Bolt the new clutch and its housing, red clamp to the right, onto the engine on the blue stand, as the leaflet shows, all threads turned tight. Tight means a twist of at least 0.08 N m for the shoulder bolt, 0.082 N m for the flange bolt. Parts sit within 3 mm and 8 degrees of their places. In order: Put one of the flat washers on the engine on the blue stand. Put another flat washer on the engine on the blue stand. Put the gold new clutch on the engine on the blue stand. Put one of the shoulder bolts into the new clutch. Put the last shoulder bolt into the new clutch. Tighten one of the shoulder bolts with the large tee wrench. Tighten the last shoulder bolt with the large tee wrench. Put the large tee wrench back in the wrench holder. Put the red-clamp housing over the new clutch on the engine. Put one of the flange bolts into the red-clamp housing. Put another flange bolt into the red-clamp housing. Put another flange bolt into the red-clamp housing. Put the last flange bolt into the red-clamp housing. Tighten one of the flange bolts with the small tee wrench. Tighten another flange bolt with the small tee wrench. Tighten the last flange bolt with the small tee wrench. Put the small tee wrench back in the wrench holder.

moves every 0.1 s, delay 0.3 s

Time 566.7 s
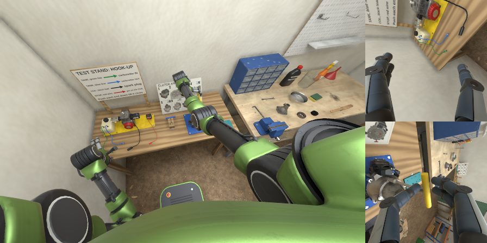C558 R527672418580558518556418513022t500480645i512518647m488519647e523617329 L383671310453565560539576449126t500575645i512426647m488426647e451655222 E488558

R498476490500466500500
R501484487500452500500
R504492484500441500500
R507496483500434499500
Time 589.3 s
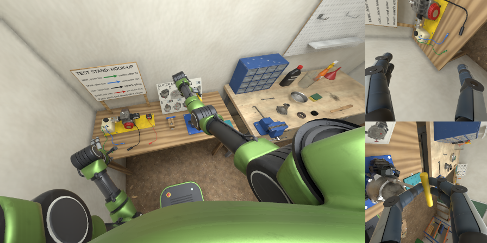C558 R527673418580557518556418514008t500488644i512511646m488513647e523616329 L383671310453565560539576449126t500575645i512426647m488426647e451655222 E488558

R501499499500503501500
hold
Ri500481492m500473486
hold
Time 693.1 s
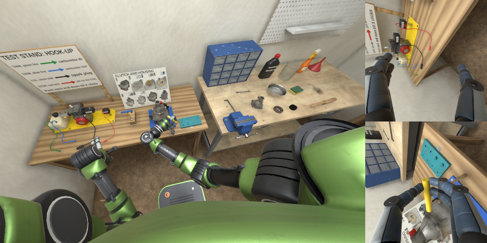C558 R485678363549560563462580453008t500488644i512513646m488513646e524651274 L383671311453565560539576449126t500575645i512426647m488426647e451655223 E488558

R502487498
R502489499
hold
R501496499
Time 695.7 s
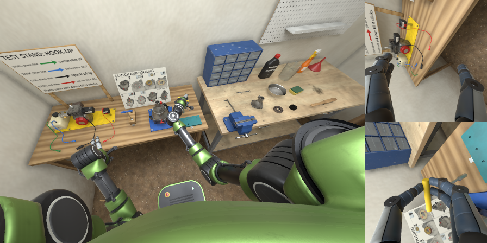C558 R506666402529558576478581446008t500488645i512513646m488513646e535652278 L383671311453565560539576449126t500575645i512426647m488426647e451655223 E488558

R509519518
R506518512
R504514506
R502509502
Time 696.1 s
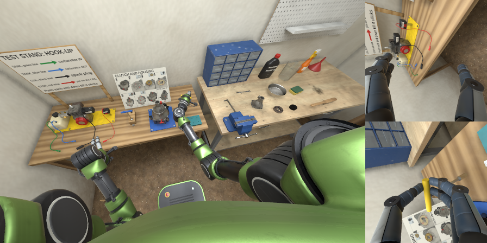C558 R511672413526558577480581445008t500488645i512513646m488513646e535651284 L383671310453565560539576449126t500575645i512426647m488426647e451655222 E488558

R501505499
hold
hold
hold
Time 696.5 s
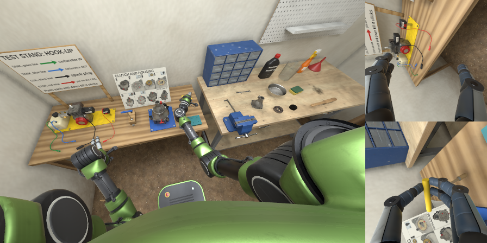C558 R512676414526558577480581445008t500488645i512513646m488513646e534650286 L383671310453565560539576449126t500575645i512426647m488426647e451655222 E488558

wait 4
Rt500523489
hold
hold
hold
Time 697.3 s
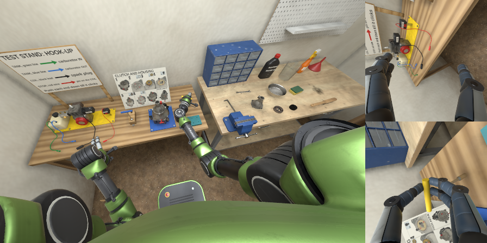C558 R512677414526558577480581445008t500488645i512513646m488513646e534650286 L383671310453565560539576449126t500575645i512426647m488426647e451655222 E488558

R500500499
R500501499
R500502499
R501502499
hold
R501500498
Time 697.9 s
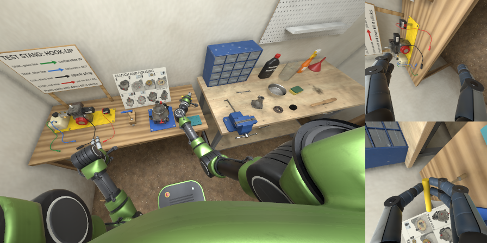C558 R512677414526558577480581445008t500488645i512512646m488513646e534650286 L383671310453565560539576449126t500575645i512426647m488426647e451655222 E488558

hold
hold
R500499499
hold
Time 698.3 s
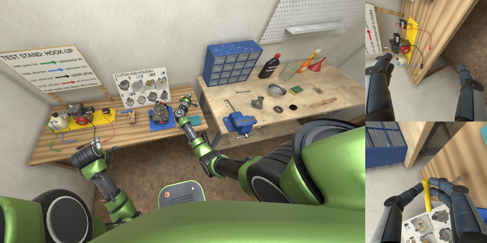C558 R512678414526558577480581445008t500488645i512512646m488513646e534650286 L383671310453565560539576449126t500575645i512426647m488426647e451655222 E488558

hold
Rt500512495i500488495m500488495
Rt500501500i500499500m500499500
Rt500499500i500501500m500501500
Rt500498500i500503500m500502500
Rt500497499i500503499m500503499
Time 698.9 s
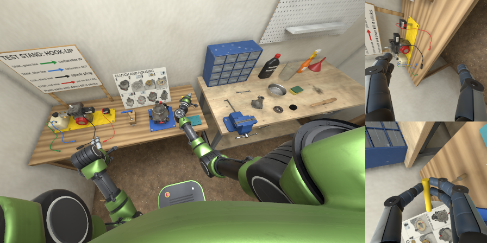C558 R512678414526558577480581445008t500488645i512513646m488513646e534650286 L383671310453565560539576449126t500575645i512426647m488426647e451655222 E488558

Rt500491500i500508500m500508500
Rt500491500i500508500m500508500
Ri500506501m500506500
hold
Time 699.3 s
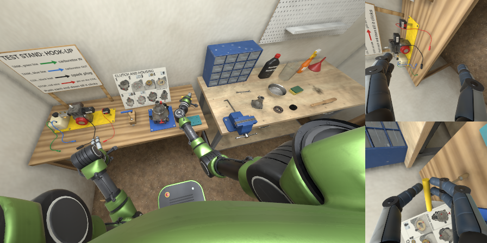C558 R512678414526558577480581445015t500484645i512516646m488516646e534650286 L383671311453565560539576449126t500575645i512426647m488426647e451655222 E488558

hold
hold
hold
hold
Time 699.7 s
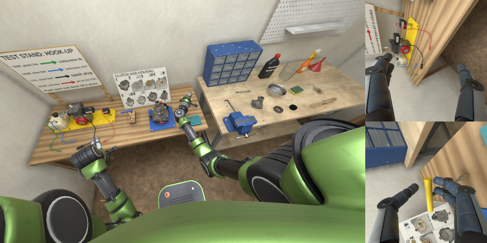C558 R512678414526558577480581445030t500476645i512523647m488523646e534650286 L383671311453565560539576449126t500575645i512426647m488426647e451655222 E488558

hold
R501500499
R501500497
R501499494
R501497491
R499495486
R497492482
R494489479
R493487479501501501500
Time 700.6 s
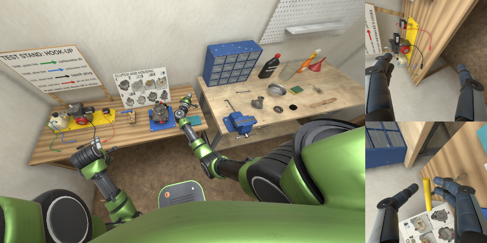C558 R512678412526558577480581445030t500476645i512523647m488523646e535651285 L383671310453565560539576449126t500575645i512426647m488426647e451655222 E488558

R492488483502505507500t500503499i500497499m500497499
R493489488504512515500t500499500i500499500m500501500
R493492494507520526500t500503500i500497500m500498500
R494495499510526534500t500505499i500496499m500496499
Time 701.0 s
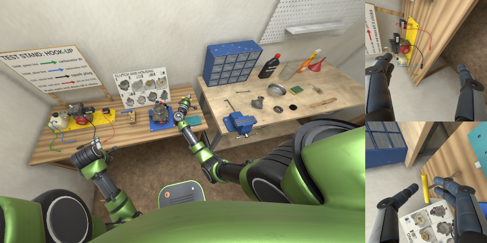C558 R510674406526558577479581446030t500476645i512523647m488523646e536652280 L383671311453565560539576449126t500575645i512426647m488426647e451655223 E488558

R495498501511530538500t500507498i500494499m500494499
R495498502511532540500t500498501i500502501m500501501
R496498502511533540500i500504501m500503501
R495497501511533540500i500504501
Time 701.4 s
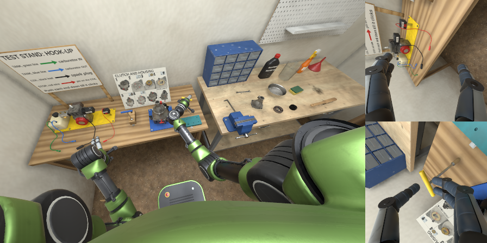C558 R507672404525560576444573461023t500480644i512519646m488520646e533651282 L383671311453565560539576449126t500575645i512426647m488426647e451655223 E488558

R496497501511534540500
R495497502511534540500
R496498502511534539500
R496498502510534539500
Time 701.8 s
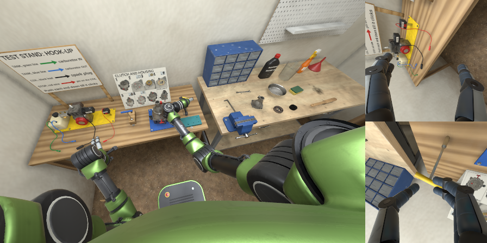C558 R505672405525561575406534503028t500477646i512522647m488522647e525645293 L383671310453565560539576449126t500575645i512426647m488426647e451655222 E488558

R496497502510534539500
R496497502511534539500
R496498502511534539500
R496497502511535539500
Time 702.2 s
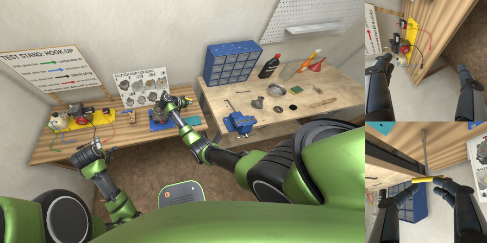C558 R504671406526563573411487543028t500477646i512522647m488522647e521640301 L383671310453565560539576449126t500575645i512426647m488426647e451655222 E488558

R496497502510535538500
R496497502511535538500
R496498502511535538500
R496498501511535537500
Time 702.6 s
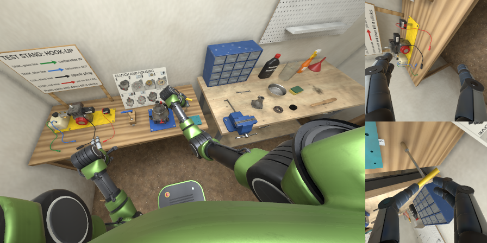C558 R502671407526565572443450566028t500477646i512522647m488522647e521639304 L383671310453565560539576449126t500575645i512426647m488426647e451655222 E488558

R497498501509530532500
R498499501507523525500
R499499500504514515500
hold
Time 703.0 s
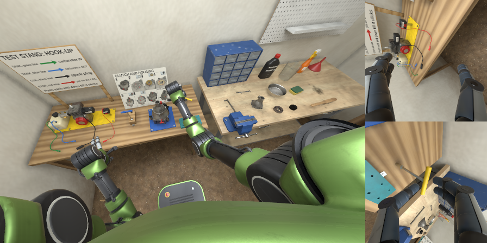C558 R500671408526567569505427569028t500477646i512522647m488522647e525639306 L383671310453565560539576449126t500575645i512426647m488426647e451655222 E488558

R500499499501502503500
hold
hold
hold
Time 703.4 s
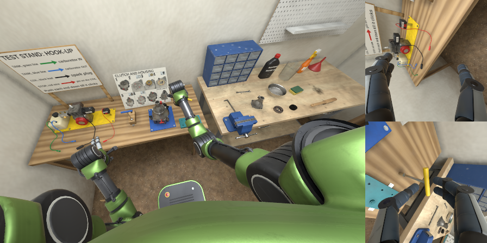C558 R500670408526568568523427564028t500477646i512522647m488522647e526639305 L383671310453565560539576449126t500575645i512426647m488426647e451655222 E488558

R502501501
R503504504
R505508509
R507512513
R508513514
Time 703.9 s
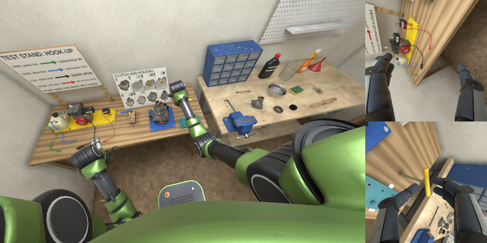C558 R500671408525568569524427564028t500477646i512522647m488522647e526640305 L383671310453565560539576449126t500575645i512426647m488426647e451655222 E488558

R507512514
R506510511
R504509509
R503506505
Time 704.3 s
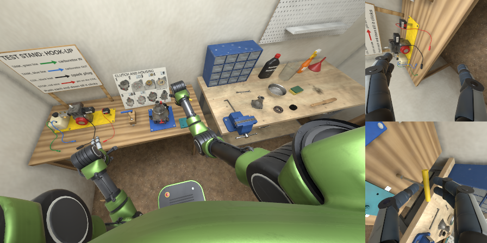C558 R502675413525568568524427564028t500477646i512522647m488522647e527638307 L383671310453565560539576449126t500575645i512426647m488426647e451655222 E488558

hold
hold
hold
Rt500505500i500495500m500496500
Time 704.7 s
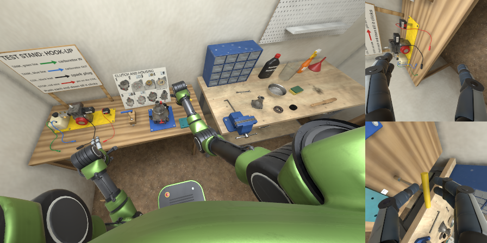C558 R503678416525568569524427564028t500477646i512522647m488522647e527637310 L383671310453565560539576449126t500575645i512426647m488426647e451655222 E488558

Rt500506500m500495500
Ri500494500m500495500
Rt500506500i500494500m500495500
Rt500506500i500494500m500495500
Rt500506500i500494500m500495500
Rt500501500i500499500m500495500
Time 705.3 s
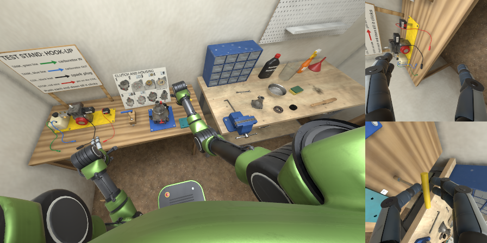C558 R503678416525568569524427564019t500482646i512517647m488518647e527637310 L383671310453565560539576449126t500575645i512426647m488426647e451655222 E488558

Rt500506498i500495498m500496499
Rt500516492i500487494m500489495
Rt500526485i500479490m500482491
Rt500528484i500477489m500479490
hold
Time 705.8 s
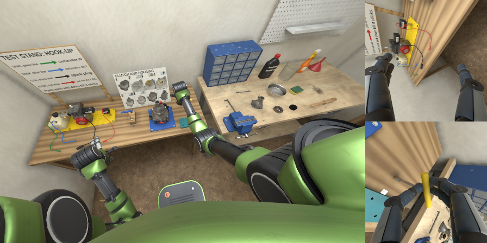C558 R503678416525568569524427564011t500486646i512513647m488514647e527637310 L383671310453565560539576449126t500575645i512426647m488426647e451655222 E488558

Rm500479490
hold
Rt500526486
hold
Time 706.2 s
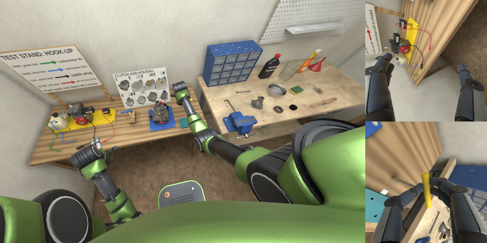C558 R503678416525568569524427564008t500488645i512513647m488513646e527637310 L383671310453565560539576449126t500575645i512426647m488426647e451655222 E488558

hold
R501496499
R501493499
R501487499
R501481499
R500475499
R500472499
R500475499
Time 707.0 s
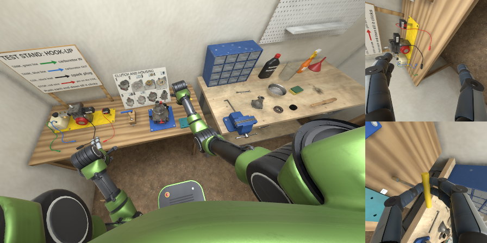C558 R503676416525568569524427564008t500488645i512513647m488513646e527637310 L383671310453565560539576449126t500575645i512426647m488426647e451655222 E488558

R501481499
R501489499
R501494499
hold
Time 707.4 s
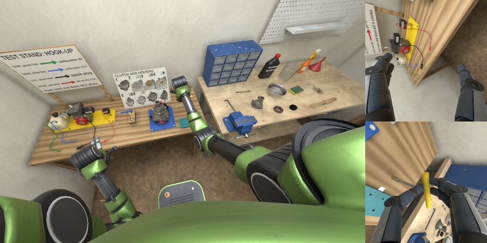C558 R503668416525568569524427564008t500488645i512513647m488513646e527636311 L383671310453565560539576449126t500575645i512426647m488426647e451655222 E488558

hold
hold
hold
R501495499e499495501 L501496499e499496501
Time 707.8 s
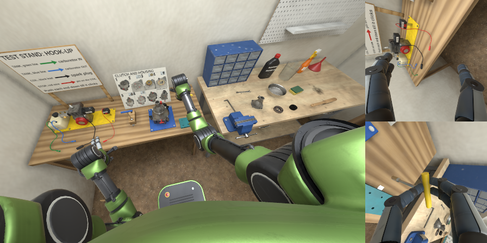C558 R503665416525568569524427564008t500488645i512513647m488513646e526635311 L383671310453565560539576449126t500575645i512426647m488426647e451655222 E488558

R501489499e499489501 L501489499e499490501
R501480499e499480501 L501480499e499482501
R500473499e499475502 L500473499e498477502
R500467499e499472502 L500468499e497475503
R500469499e499472502 L500469499e498474503
R501470499e499472502 L501470499e498474502
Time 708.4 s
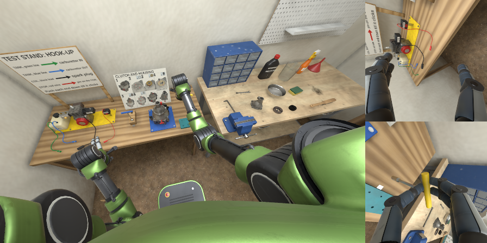C558 R503665416525568569524427564008t500488645i512513647m488513646e526635311 L383671310453565560539576449126t500575645i512426647m488426647e451655222 E488558

R501472499e499472501 L501472499e499474501
R501472499e499472501 L501473499e499474501
R501473499t500525486m500478489e499473501 L501474499e499474501
R501473498e499473501 L501473499e499474501
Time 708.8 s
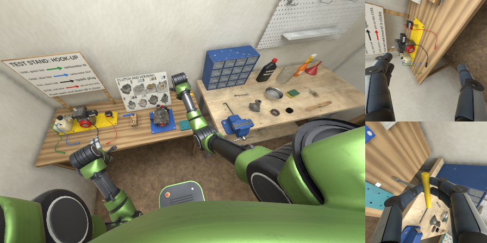C558 R503664416525568569524427564008t500488645i512513647m488513646e526635312 L383669310453565560539576449126t500575645i512426647m488426647e451655223 E488558

R501474498e499473501 L501474499e499474501
R500474499e499473501 L500474499e499474501
R500474499e499473501 L500475499e500474500
R500477499e500473500 L500478498e501473499
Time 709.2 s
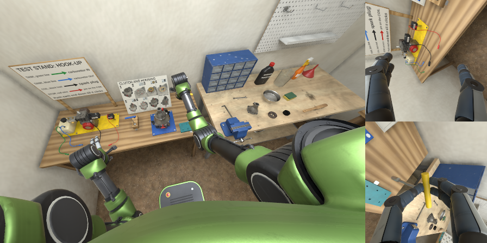C558 R503664416525568569524427564008t500488645i512513647m488513646e526634312 L383669310453565560539576449126t500575645i512426647m488426647e451654223 E488558

R501484499e500479500 L501484498e501478498
L501492499
L501497499
hold
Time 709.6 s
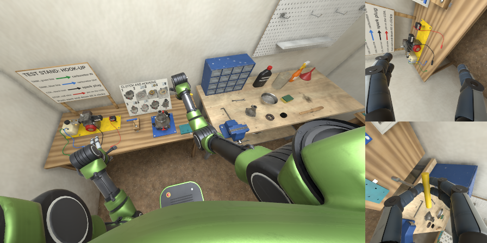C558 R503664416525568569524427564008t500488645i512513647m488513646e526635312 L383670310453565560539576449126t500575645i512426647m488426647e451655223 E488558

hold
R499498496500498500500
R496498492500496501500
R492498485500492502500
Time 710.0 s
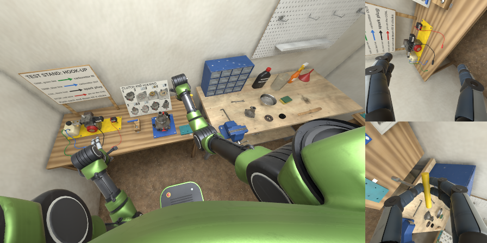C558 R503666416525568569524427564008t500488645i512513647m488513646e526635312 L383671310453565560539576449126t500575645i512426647m488426647e451655222 E488558

R488498479500488503500
R485498474500485503500
R484499472501483503500
R483499472502483503500
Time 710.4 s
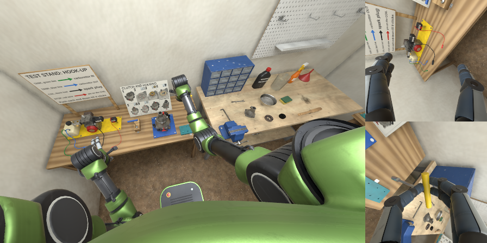C558 R501665413520569570521427565008t500488645i512513647m488513646e527637310 L383671310453565560539576449126t500575645i512426647m488426647e451655222 E488558

R483499472502482503500
R482499472503483503500
R483499472504483503500t500524487i500477488
R483499472505483504500
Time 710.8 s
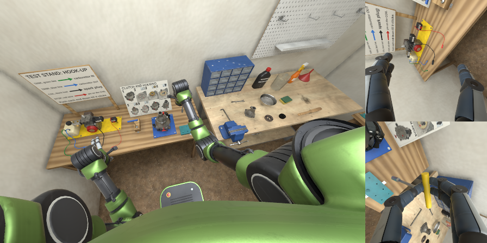C558 R495665404504568573510427568008t500488645i512513647m488513646e529642302 L383671310453565560539576449126t500575645i512426647m488426647e451655222 E488558

R483499472506483504500
R483500472507483503500
R482500472507483503500
R482500472508484503500
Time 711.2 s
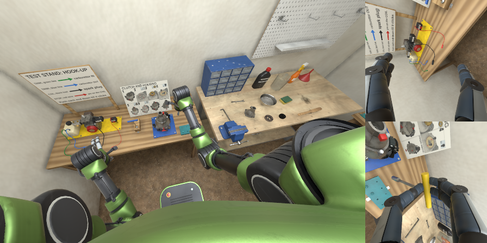C558 R488665395486564575500424565008t500488645i512512646m488513646e532647294 L383671310453565560539576449126t500575645i512426647m488426647e451655222 E488558

R482500472509484503500
R483500472510485503500
R483501472510485503500
R483503472511486503500
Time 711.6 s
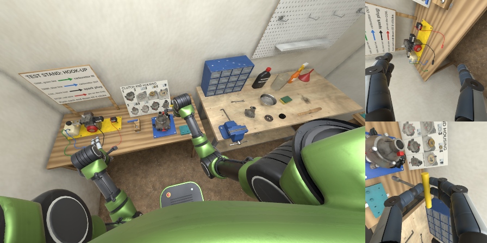C558 R482665386469557576490419557008t500488645i512512646m488513646e535651285 L383671310453565560539576449126t500575645i512426647m488426647e451655222 E488558

R483505472512486503500
R483506473513487503500
R483507473513487503500
R484509474513488503500
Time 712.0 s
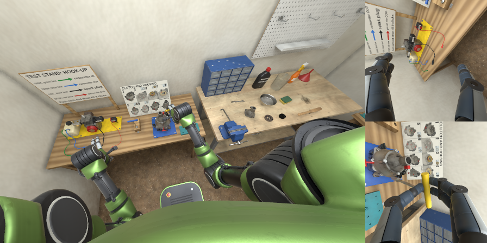C558 R475666377454547576484412545008t500488645i512512646m488513646e539654275 L383671311453565560539576449126t500575645i512426647m488426647e451655222 E488558

R485511476512490503500
R489513483509493502500
R493514490506495501500
R496513496
